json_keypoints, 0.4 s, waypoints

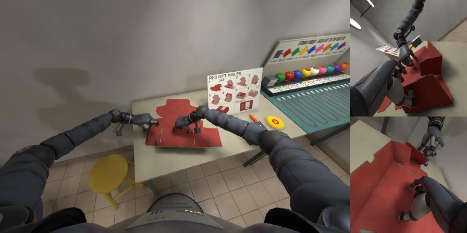R 537 -36 797, 1 1 -100, 16 99 1, 51, tips 15 0 124, 16 88 125, 6 44 73, -10 41 64, -21 40 58. L 528 135 848, 7 -44 -90, -13 89 -44, 31, tips 16 -14 107, 16 -78 108, 6 -43 74, -10 -40 66, -22 -39 60. Base. Head 0 50. Camera 121 0 1443, 65 0 -76, 0 -100 0
{"right": {"points": [535.7, -37.2, 916.5, 531.5, -71.0, 796.2, 542.8, -1.4, 796.9], "thumb": [15.3, 0.3, 124.3], "index": [16.2, 87.8, 125.3], "middle": [6.4, 43.7, 72.5], "ring": [-10.3, 40.6, 64.5], "little": [-21.3, 39.6, 58.3]}, "left": {"points": [519.4, 187.0, 955.3, 524.7, 157.5, 836.3, 531.2, 111.9, 859.0], "thumb": [15.8, -14.3, 107.4], "index": [15.9, -77.8, 107.6], "middle": [6.3, -43.4, 74.2], "ring": [-9.8, -40.1, 66.0], "little": [-21.6, -38.9, 59.8]}, "base": [0.0, 0.0, 0.000], "head": [0.002, 0.874]}

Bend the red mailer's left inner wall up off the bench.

{"right": {"points": [535.8, -45.0, 894.4, 530.3, -79.9, 774.5, 541.8, -10.7, 774.4], "thumb": [15.2, 2.4, 124.7], "index": [15.0, 91.0, 125.4], "middle": [6.4, 43.7, 72.2], "ring": [-10.4, 40.8, 64.5], "little": [-20.9, 39.5, 58.4]}, "left": {"points": [532.0, 197.3, 980.2, 534.4, 186.5, 858.1, 543.8, 138.8, 873.1], "thumb": [15.9, -14.7, 106.8], "index": [16.2, -78.4, 107.1], "middle": [6.3, -43.4, 74.3], "ring": [-9.8, -40.1, 65.3], "little": [-21.4, -38.9, 59.9]}, "base": [0.1, 0.0, 0.001], "head": [0.003, 0.872]}
